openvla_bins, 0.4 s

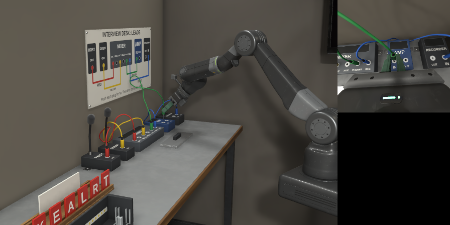R -17 -14 1993, -66 63 40, 36 -20 91, 14. Base. Camera 1342, 0 -97 -22

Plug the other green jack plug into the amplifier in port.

127 129 128 130 128 128 0 128 128 128
